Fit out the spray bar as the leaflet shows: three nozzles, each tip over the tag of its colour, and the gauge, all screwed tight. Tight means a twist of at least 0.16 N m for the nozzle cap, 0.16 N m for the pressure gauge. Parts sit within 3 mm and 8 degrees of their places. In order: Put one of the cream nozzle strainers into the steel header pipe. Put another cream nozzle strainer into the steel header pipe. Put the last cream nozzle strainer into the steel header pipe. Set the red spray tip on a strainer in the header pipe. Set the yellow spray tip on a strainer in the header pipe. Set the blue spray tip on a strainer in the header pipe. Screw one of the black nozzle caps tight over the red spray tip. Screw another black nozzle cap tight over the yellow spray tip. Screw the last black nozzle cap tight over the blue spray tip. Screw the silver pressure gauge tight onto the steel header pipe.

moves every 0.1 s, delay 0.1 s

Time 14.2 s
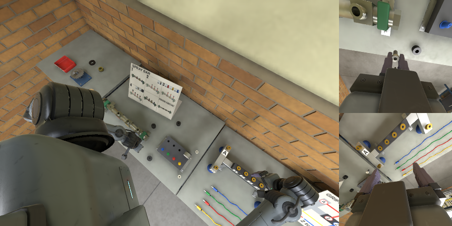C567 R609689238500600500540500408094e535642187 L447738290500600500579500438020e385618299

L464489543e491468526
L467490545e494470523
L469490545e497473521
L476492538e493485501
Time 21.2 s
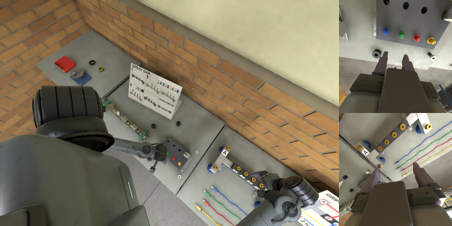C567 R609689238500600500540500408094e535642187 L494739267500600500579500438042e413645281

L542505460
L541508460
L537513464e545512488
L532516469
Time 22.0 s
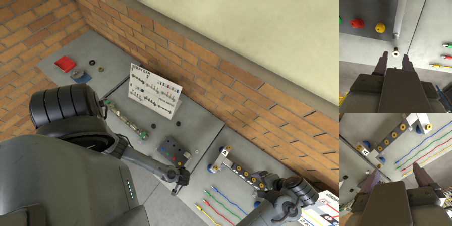C567 R609689238500600500540500408094e535642187 L518749245500600500579500438042e442653273

hold
hold
hold
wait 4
L500503500
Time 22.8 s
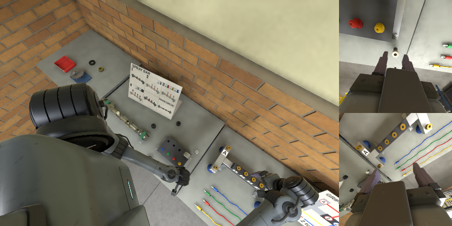C567 R609689238500600500540500408094e535642187 L518749245500600500579500438042e443653273

L500506500
L501509500
L501511500
L500509500
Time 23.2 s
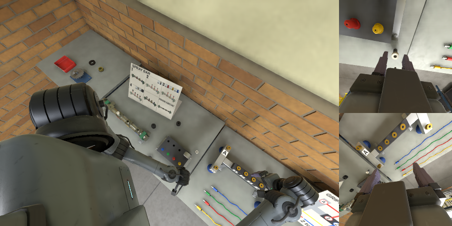C567 R609688238500600500540500408094e535642187 L518753245500600500579500438042e445653272

L499506500
L500503500
hold
hold
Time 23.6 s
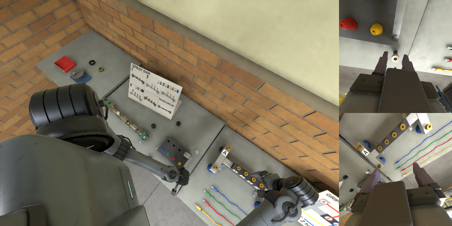C567 R609688238500600500540500408094e535642187 L518755245500600500579500438042e445653271

L500500500500500500470
hold
hold
hold
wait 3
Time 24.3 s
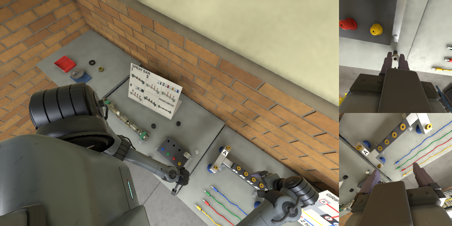C567 R609688238500600500540500408094e535642187 L518755245500600500579500438020e445653271

hold
hold
L500500500500500500490
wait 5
L498492501
L495485505
L483482516
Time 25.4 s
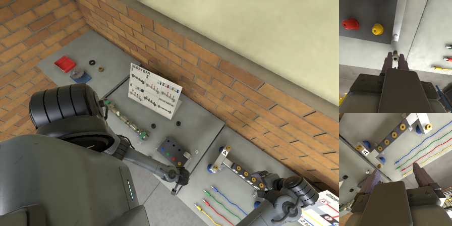C567 R609688238500600500540500408094e535642187 L517752246500600500579500438019e442653272

L472482528
L463484536
L460485540
L459486541
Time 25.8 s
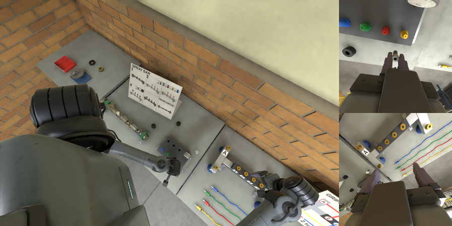C567 R609688238500600500540500408094e535642188 L505745258500600500579500438019e428651278

L459487542e455481510
L459488542
L458488542
L458487541
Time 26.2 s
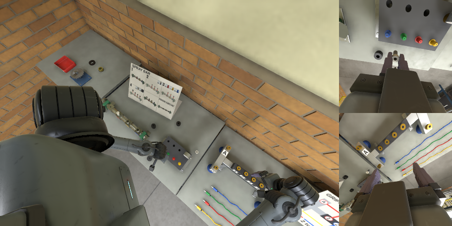C567 R609688238500600500540500408094e535642187 L486739276500600500579500438020e408642281

L459487541
L459488541e475480488
L459488541
L459487542
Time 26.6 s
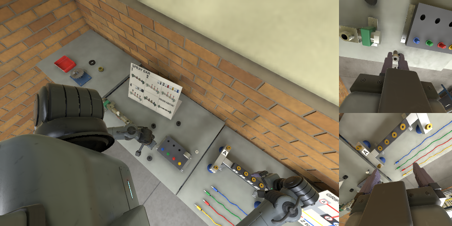C567 R609688238500600500540500408094e535642188 L467733294500600500579500438020e394633275

L459487541
L459488541e487487505
L459488541e487486513
L458489541
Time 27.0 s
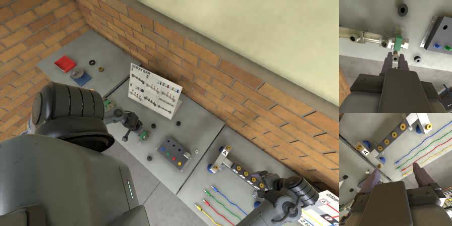C567 R609688238500600500540500408094e535642188 L448727312500600500579500438020e387626273

L459492541
L462498539
L467504534
L478510522
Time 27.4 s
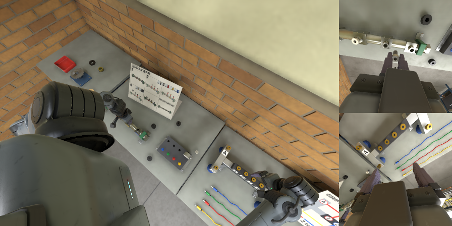C567 R609689238500600500540500408094e535642187 L430725329500600500579500438020e383621280

L489512511
L496509503
hold
hold
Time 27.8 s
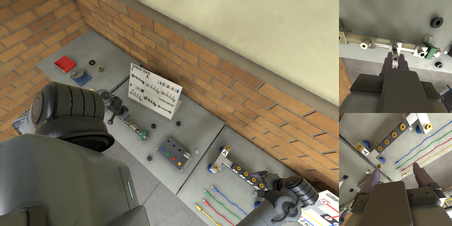C567 R609689238500600500540500408094e535642187 L425729334500600500579500438020e383620284

hold
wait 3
L500501501
L500503501
L500505501
